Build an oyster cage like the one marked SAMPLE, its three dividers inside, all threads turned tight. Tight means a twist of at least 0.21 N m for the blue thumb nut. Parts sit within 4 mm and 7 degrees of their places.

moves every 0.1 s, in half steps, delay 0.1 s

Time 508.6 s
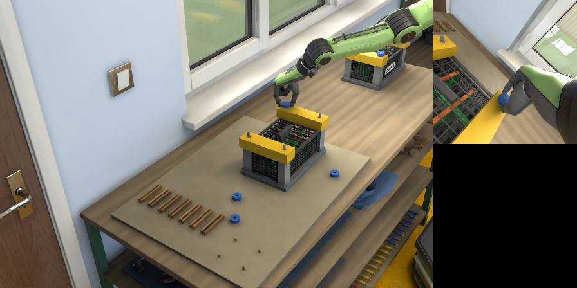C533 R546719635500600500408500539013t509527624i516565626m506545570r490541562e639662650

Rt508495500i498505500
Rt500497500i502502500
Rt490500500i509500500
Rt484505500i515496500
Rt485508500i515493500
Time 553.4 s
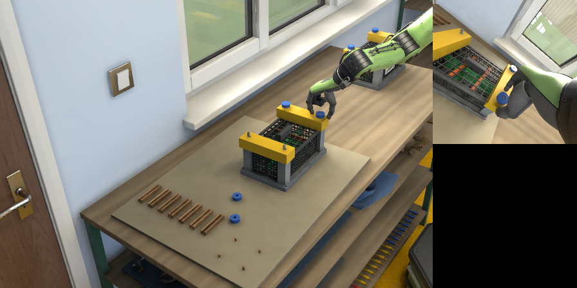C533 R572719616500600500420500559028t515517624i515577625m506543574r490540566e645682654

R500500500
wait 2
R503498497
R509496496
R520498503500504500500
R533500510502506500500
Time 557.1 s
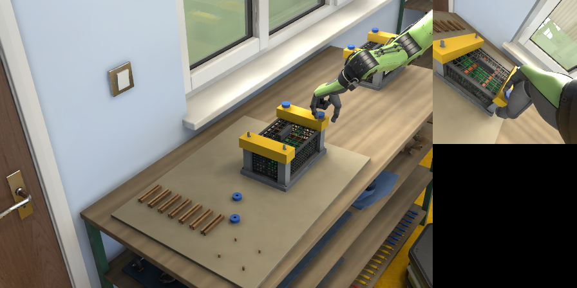C533 R574719611500600498415500553028t515517624i517576626m506543574r490540566e646683653

R495502530504514499500i498504500
R489502522502510499500i498501500
R487500509i500498500
Ri500496500
hold
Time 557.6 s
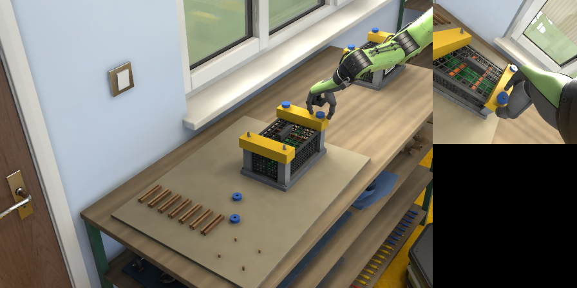C533 R572719616500600500419500559029t515517624i515578626m506543574r490540566e645682653

hold
hold
hold
hold
Rt500503501i500495500
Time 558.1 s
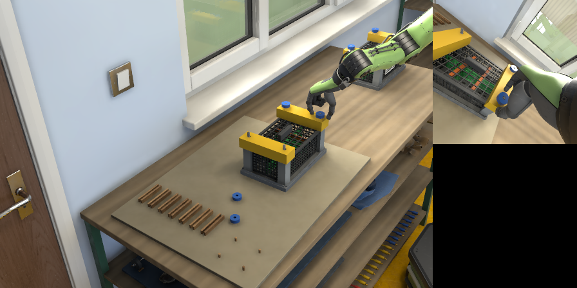C533 R572719616500600500419500559028t515517624i515577626m506543574r490540566e645682653

Rt500504501i500494500
Rt500504500i500494500
Rt500506500i500494500
Rt500505500i500494500
Rt500505500i500494500
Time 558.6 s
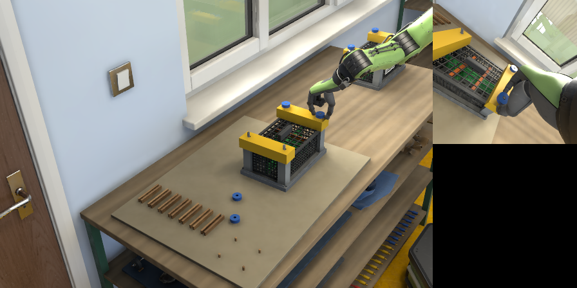C533 R572719616500600500419500559017t515524625i515568626m506543574r490540566e645682653

Rt499505500i500493500
Rt500506500i500498500
Rt500503499i501495499
Rt500507498i501491497m500500498r500500499
Rt501511497i502487496m500500497r500500497
Rt501512497i502486496m500500497
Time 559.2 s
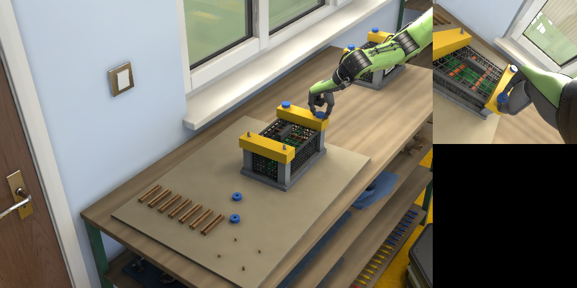C533 R572719616500600500419500559012t515527625i515565626m506543573r490540565e645682653

Rm500500497r500500497
Rm500500497r500500497
Rm500500497
Rm500500497r500500497
hold
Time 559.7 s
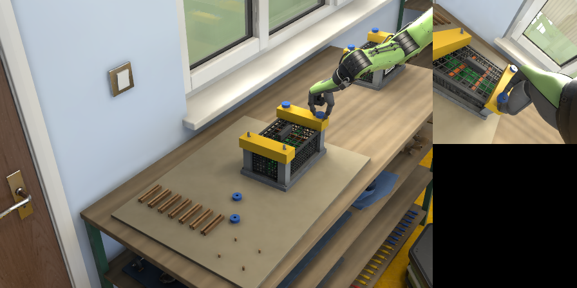C533 R572719616500600500419500559012t515527624i515565626m506544568r490540560e645682653

Rm500500497r500501497
hold
Rm500500497r500501498
hold
hold
Rm500501499r500501499
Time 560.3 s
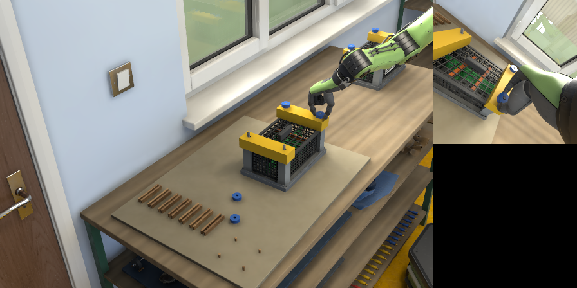C533 R572719616500600500419500559013t515527624i515565626m507545563r490542556e645682653

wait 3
Rt501506499i501494499m500500501r500500501
Rt500496500i500504500m500500502r500499502
Rt498495500i502504500m500500503r500499503
Rt493497500i507502500m500500503
Rt487502500i513498500r500500502
Rt485507500i514494500m500500502r500500502
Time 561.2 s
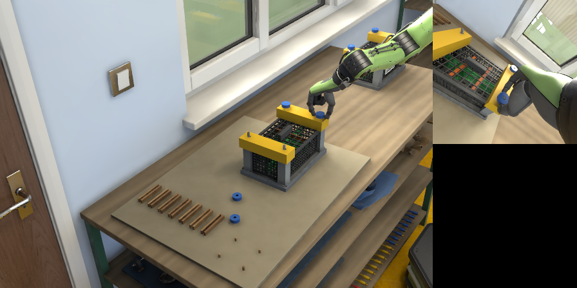C533 R572719616500600500419500559018t508523625i523568626m507545567r490541559e645682653

Rt489509500i509492500
Rt498510500i501491499m500500502
Rt507512499i495489497r500500501
Rt511512498i493487496
Rt511507499i494491497
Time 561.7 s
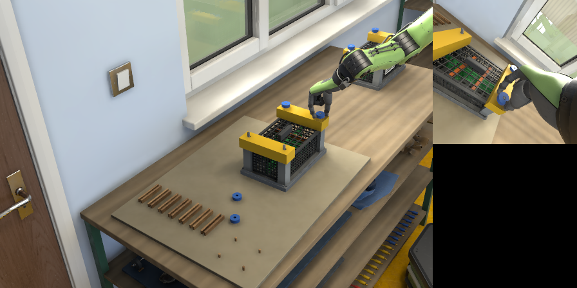C533 R572719616500600500419500559002t501534625i530558625m507545569r490541561e645682653

Rt511507499i494491497
Rt511507499i493492497m500500501
Rt512508498i493491496
Rt513509498i493491496r500500501
Rt513510497i493490496
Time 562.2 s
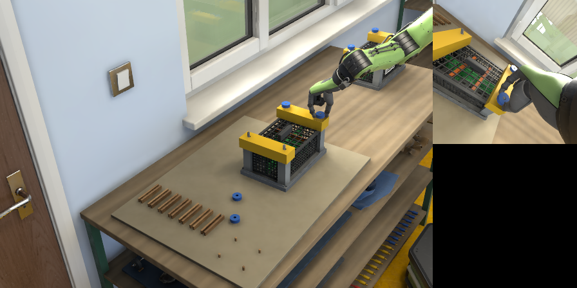C533 R572719616500600500419500559009t506529625i524562626m507545570r490541561e645682654

Rt513511497i494489496
Rt511513496
Rt509514496i498487496
Rt504500499i498501500
Rt503497500i499504500
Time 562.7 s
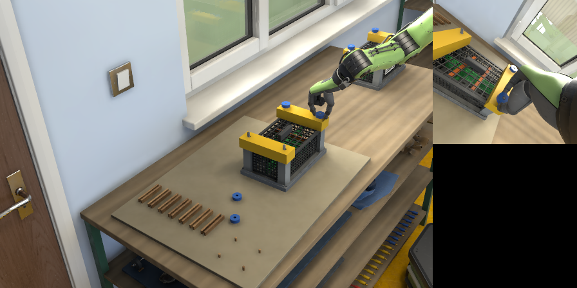C533 R572719616500600500419500559014t516526625i515565626m507545570r490541562e645682654

Rt501496500i499505500
Rt495497500i503503500
Rt488501500i510499500
Rt483506500i515494500
Rt486508500i514492500
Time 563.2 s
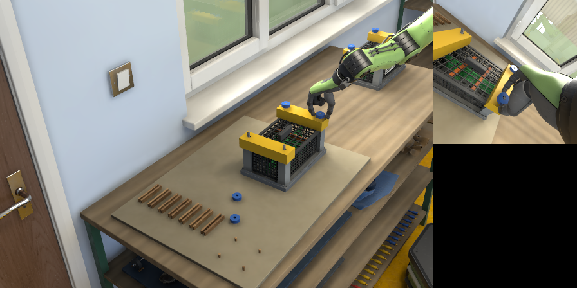C533 R572719616500600500419500559016t505524625i525567626m507545570r490541562e645682653

Rt494509499i506492499
Rt504511499i498490498
Rt510513499i493487497
Rt511508500i493490497
Rt511507500
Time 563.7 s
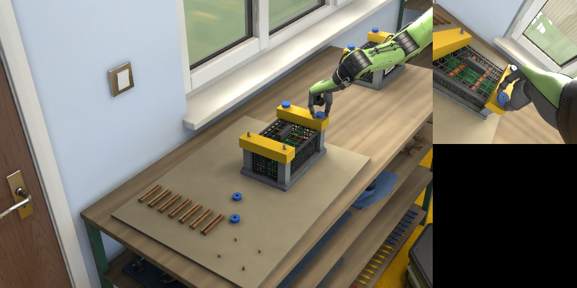C533 R572719616500600500419500559004t501533625i530559626m507545570r490541562e645682653

Rt511507499i494491496
Rt512508498i493491496
Rt513508498i493491496
Rt513510497i492490496
Rt513511497i493489496
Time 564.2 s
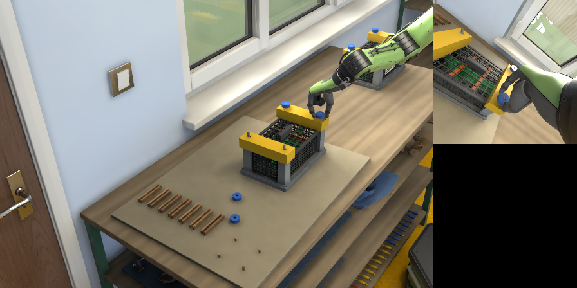C533 R572719616500600500419500559010t507528625i523563626m507545570r490541562e645682653

Rt512512496i494488496
Rt510514496
Rt505501500i498500500
Rt503498500i499502500
Rt502496500i499504500
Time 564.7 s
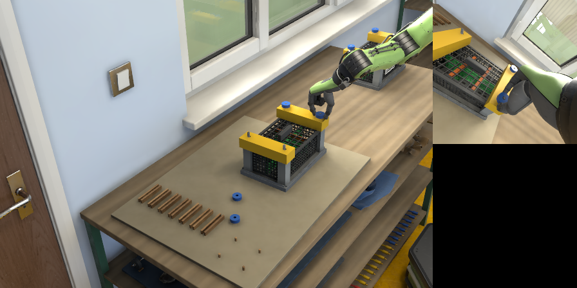C533 R572719616500600500419500559015t516525625i515567626m507545570r490541562e645682654

Rt498497499i501503499
Rt491499500i508501500
Rt485504500i514497500
Rt484508500i515493500
Rt490509500i509492500
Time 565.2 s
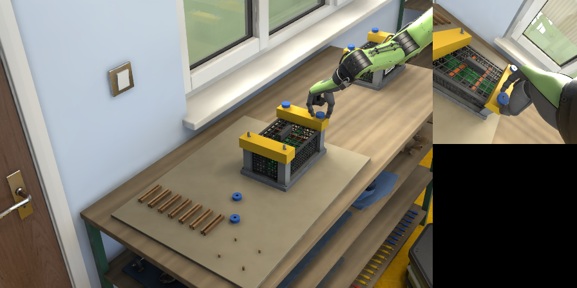C533 R572719616500600500419500559014t502526625i529566626m507545570r490541562e645682653

Rt500510500i501490499
Rt508512499i494488497
Rt510512498i492487496
Rt511508499i493490497
Rt511508499
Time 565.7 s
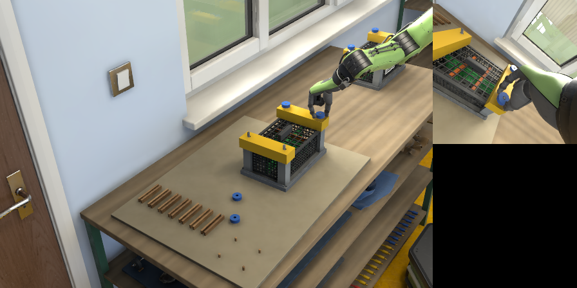C533 R572719616500600500419500559004t501533625i529560626m507545570r490541562e645682653

Rt512508498i494491496
Rt513508498i493491496
Rt513509498i492490496
Rt513511497i493489496
Rt513512497i494488496
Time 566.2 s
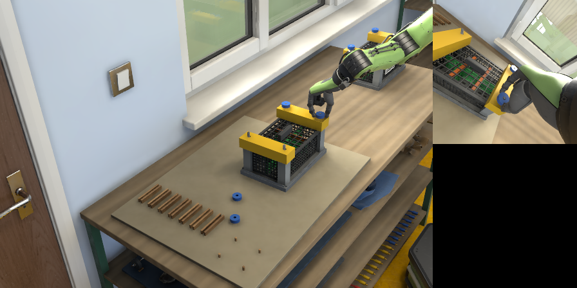C533 R572719616500600500419500559012t508527625i521564626m507545570r490541562e645682653

Rt511514496i496487496
Rt509515496
Rt504500499i498501499
Rt502496500i499504500
Rt500496500
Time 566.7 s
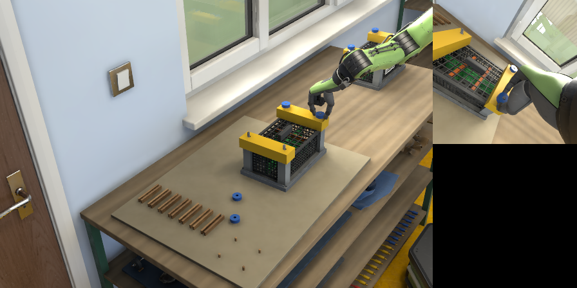C533 R572719616500600500419500559016t517525625i515567626m507545570r490541562e645682654

Rt494498500i505502500
Rt487502500i512499500
Rt483506500i515494500
Rt487509500i512492500
Rt496510499i504491499
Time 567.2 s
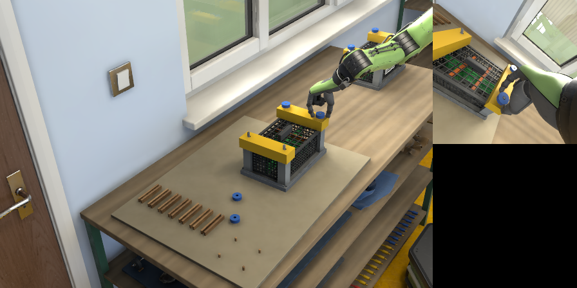C533 R572719616500600500419500559012t499527625i531563626m507545570r490541562e645682653

Rt505512499i496489498
Rt510512498i493487496
Rt511508500i493490497
Rt511508500
Rt511508499i493490496
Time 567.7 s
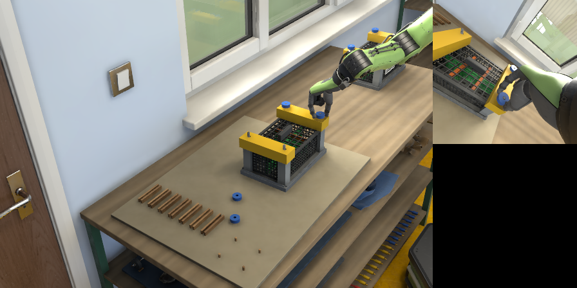C533 R572719616500600500419500559005t501532625i529560626m507545570r490541562e645682653

Rt512508498i493490496
Rt513509497i492490495
Rt514510497i493490496
Rt514511497i494489496
Rt513513496i495488496
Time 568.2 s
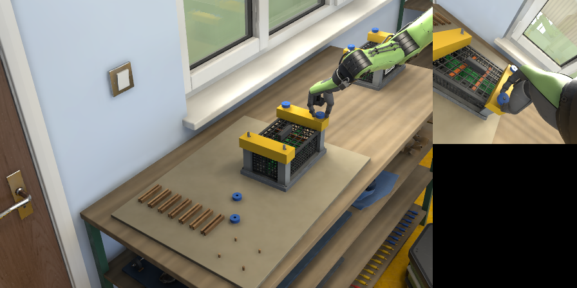C533 R572719616500600500419500559012t509527625i521564626m507545570r490541562e645682653

hold
Rt505500500i496500500
Rt503497500i498503500
Rt502496500i498504500
Rt497497500i502503500
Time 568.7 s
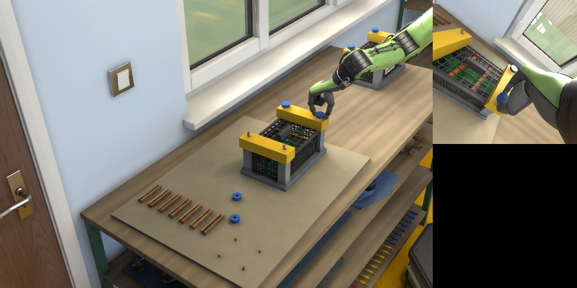C533 R572719616500600500419500559017t517524625i515567626m507545570r490541562e645682653

Rt490500500i509500500
Rt484504500i515496500
Rt485508500i515493500
Rt492509499i508492499
Rt502511499i499490498
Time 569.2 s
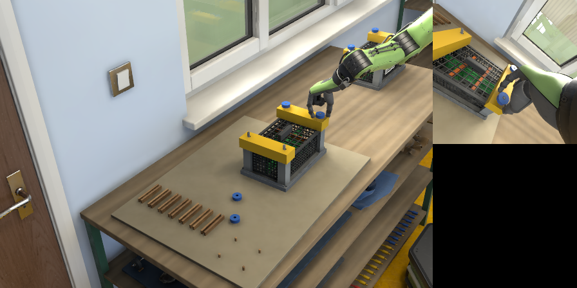C533 R572719616500600500419500559009t498529625i532562626m507545570r490541562e645682653

Rt509512499i493487497
Rt510511499i493488497
Rt511507500i494491497
Rt511507499i494491496
Rt512507499i493491496
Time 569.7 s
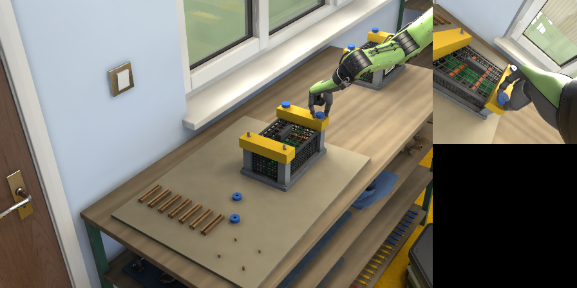C533 R572719616500600500419500559004t502532625i529559626m507545570r490541562e645682653

Rt513508498i493491496
Rt513509497i492491496
Rt514510497i493490496
Rt514512497i494489496
hold
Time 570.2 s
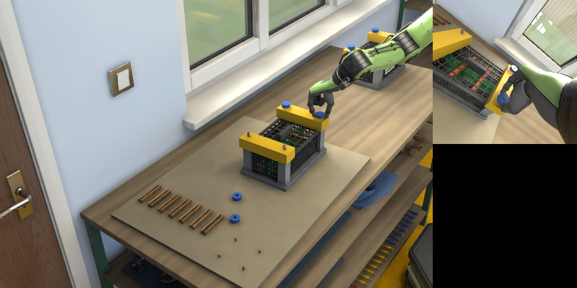C533 R572719616500600500419500559011t509528624i519564626m507545570r490541562e645682653

hold
Rt507497500i497502500
R502500500t507495500i497505500
Rt503495500i498504500
Rt494498500i506502500
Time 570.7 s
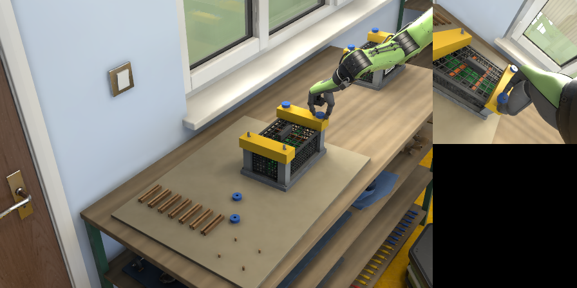C533 R572719616500600500419500559018t516523625i515568626m507545570r490541562e645682653

Rt486503500i513498500
Rt484507500i516494500
Rt489509500i511492500
Rt498510500i502491499
Rt506512499i495488498
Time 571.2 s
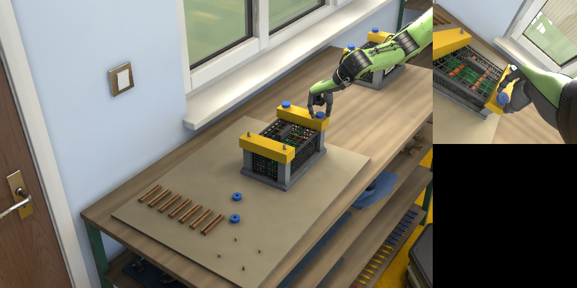C533 R572719616500600500419500559006t499531625i532560626m507545570r490541562e645682653

Rt510512498i492487496
Rt511507499i494491497
Ri494491497
Rt512507499i494492496
Rt513507498i493492496
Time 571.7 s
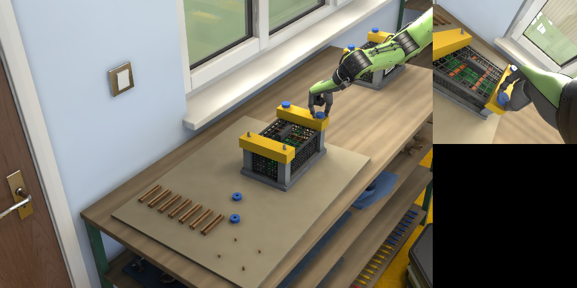C533 R572719616500600500419500559004t501533624i528559626m507545570r490541562e645682654

Rt515508498i493492496
Rt516508498i493491497
R504498501500502500500t516509498i493490497
Rt516511498
R503500503t515512497i496488496
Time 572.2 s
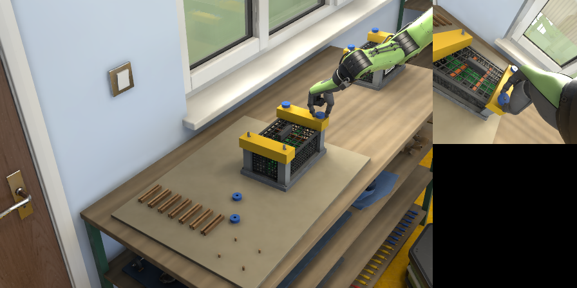C533 R572719615499600500419500559010t505529624i519564626m507545570r490541562e645682654

Rt512498501i496502500
Rt512495501i497505500
Rt509495500
Rt498498499i503502499
Rt488501500i510499500
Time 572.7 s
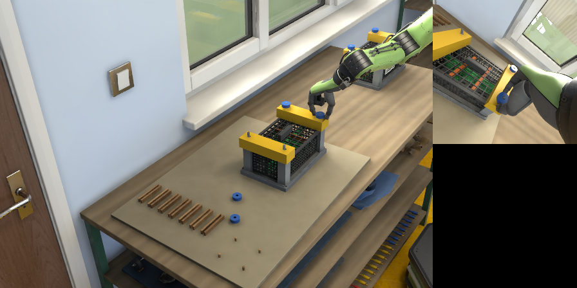C533 R572719616500600500419500559019t515523624i516568626m507545570r490541562e645682654

Rt484506500i515495500
Rt486508500i514493500
Rt495509500i506492499
Rt503511500i497490498
Rt509513499i492487497
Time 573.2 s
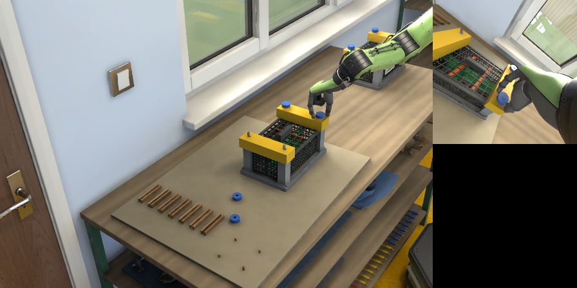C533 R572719616500600500420500560005t500533625i531560625m507545570r490541562e645682654

Rt511508499i493489497
Rt511508499i494490497
Rt511508499i494490496
Rt512508498i493491496
Rt513508498i493491496
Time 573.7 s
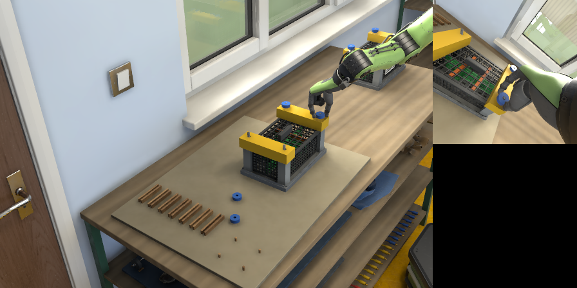C533 R572719616500600500420500559006t502532624i527560626m507545570r490541562e645682654

Rt514509497i493491496
Rt514510497i493490496
Rt515511497i494489496
hold
Rt512511498i498488497
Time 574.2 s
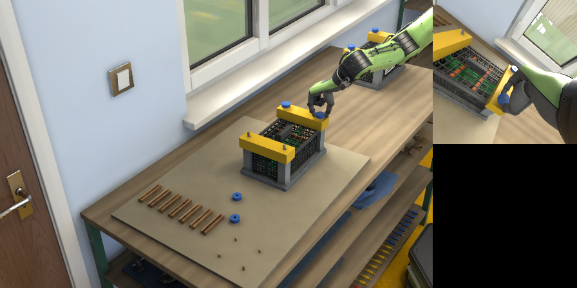C533 R572719615500600500419500559010t505528624i518563626m507545570r490541562e645682654

Rt512506499i498494498
Rt512497501i497502500
Rt512494501i497505500
Rt508496500i498504500
Rt501498500
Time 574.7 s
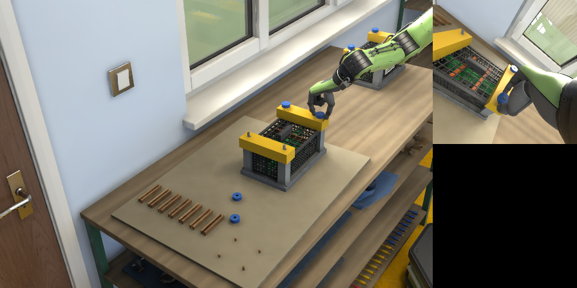C533 R572719616500600500419500559018t517523625i515568626m507545570r490541562e645682654

Ri500501500
Rt499500500
hold
Rt499501500i500501500m500499503r500499502
Ri500502500m500499504r500499504
hold
R500494498i500502499
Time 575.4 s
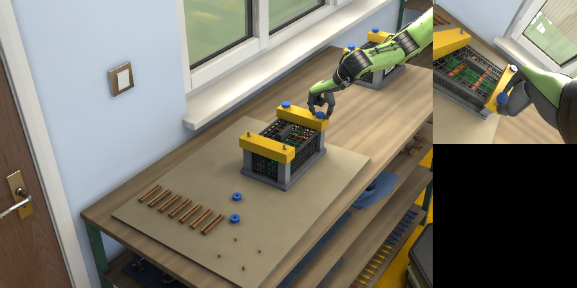C533 R572719616500600500420500560019t515523624i515570626m507544574r490540566e645682654

R500480498e500482500
R500468500e500468500
R500468500i500500501e500466500
R502482500e500480500
Ri500499500
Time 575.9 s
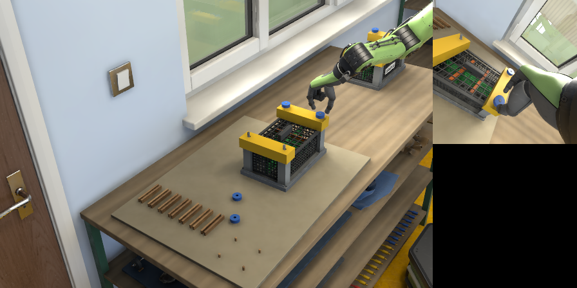C533 R572713616500600500420500559019t515523625i515571626m507544574r490540566e645676653

hold
hold
hold
hold
B504500500
R500500500 B512500500
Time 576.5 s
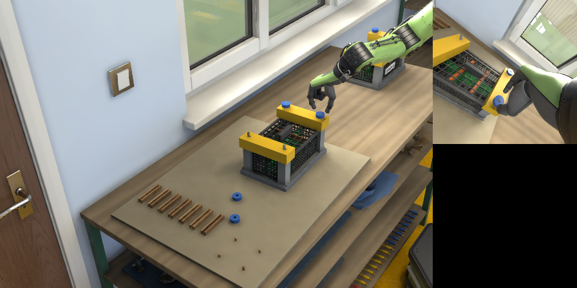C533 R572713616500600500420500560019t515523625i515570625m507544574r490540566e644676653

B524500500
B535500500
B545500500
B554500500
B561500499
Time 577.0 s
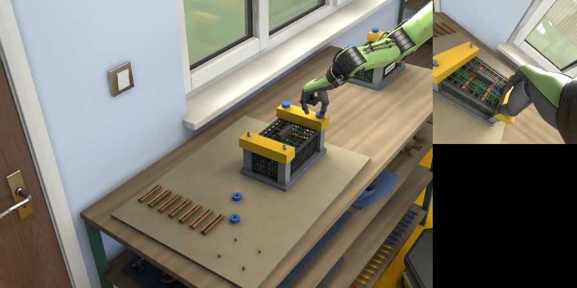C533 R562713603500600500420500559019t515523625i515570625m507544574r490540566e632676638

B565500499
B568500499
B569500500
B568500500
B564500500
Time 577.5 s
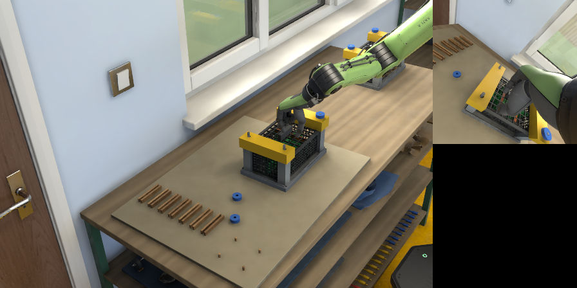C533 R540713576500600500420500560019t515523625i515570625m507544574r490540566e610676611

B559500500
B551500500
B542500499
B532500499
B522500500
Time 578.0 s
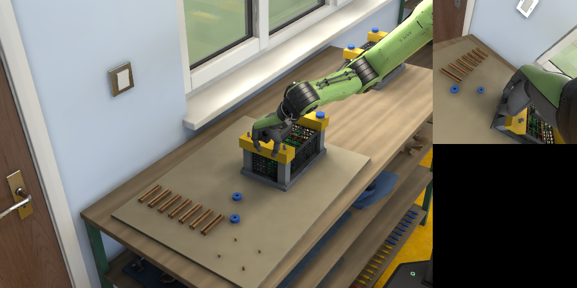C533 R522713555500600500420500560019t515523625i515570625m507544574r490540566e594676592

hold
hold
hold
hold
hold
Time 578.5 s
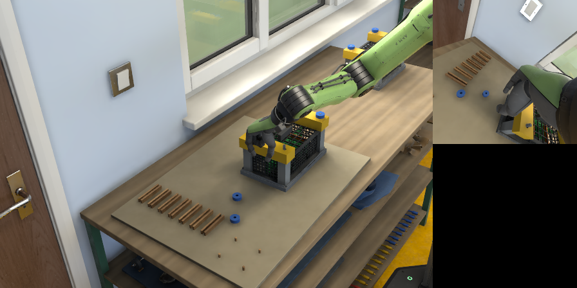C533 R521713553500600500420500560019t515523625i515570625m507544574r490540566e593676590

hold
R489516502500496500500t500493500i500507500
R477532509500492498500
R464552512502486499500
R454566511500482498500
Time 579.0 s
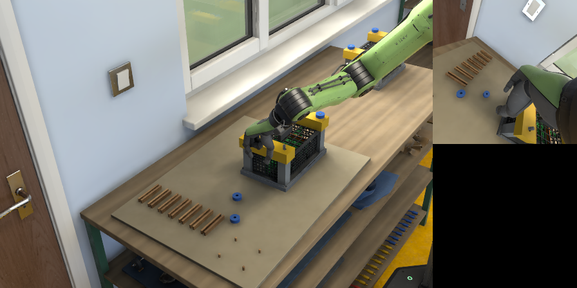C533 R517718553501600501418500557027t515517625i515576625m507544574r490540566e592676589

R450574512500482500500
R451574515500480500500
R459566517500482502500
R467556517499484504500
R476542513499486504500
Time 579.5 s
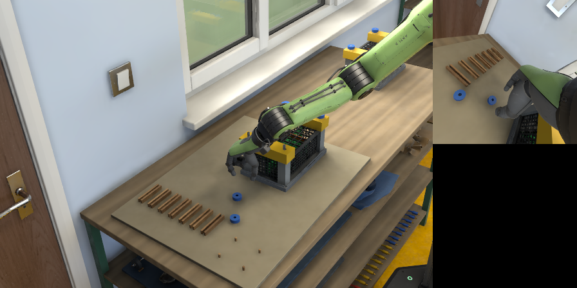C533 R505736557502600501409501542029t515516625i515577625m507544574r490541566e590675584

R484528508499490504500
R493514504
R497504503
hold
R500500502500500500500
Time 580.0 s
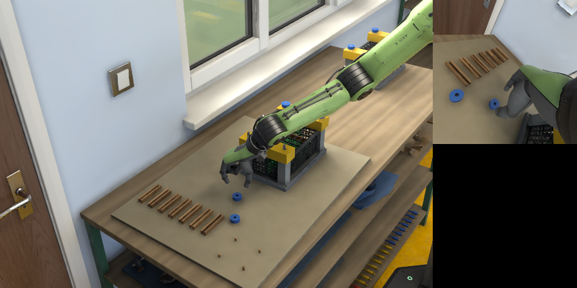C533 R502741559500600500407500537029t515516625i515577625m507544574r490541566e590675582

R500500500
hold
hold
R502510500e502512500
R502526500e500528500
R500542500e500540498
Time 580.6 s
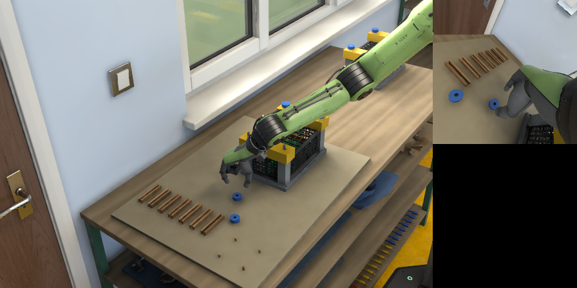C533 R502743559500600501407500537029t515516625i515577625m507544574r490541566e590677582

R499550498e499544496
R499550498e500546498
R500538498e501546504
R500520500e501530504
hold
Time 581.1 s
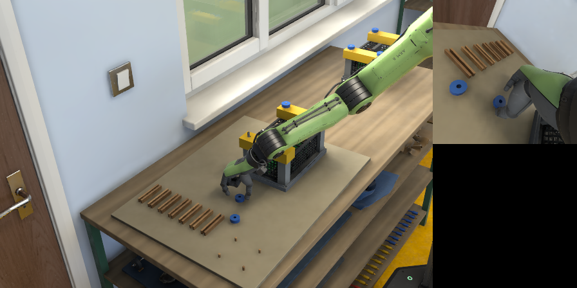C533 R502754559500600500407500537029t515516625i515577625m507544574r490541566e590688582

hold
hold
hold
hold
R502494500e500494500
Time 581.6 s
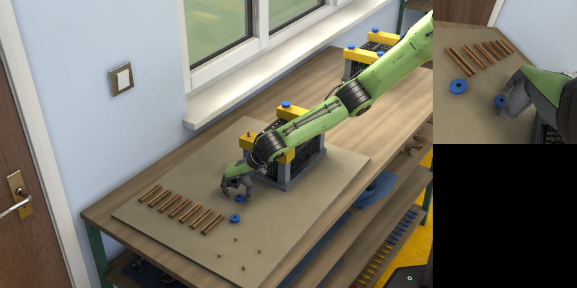C533 R502755559500600500407500537029t515516625i515577625m507544574r490541566e590688582

R502480500e500482500
R500466500e500468500
R500462500e500462500
R500470500e500470500
Re500486500
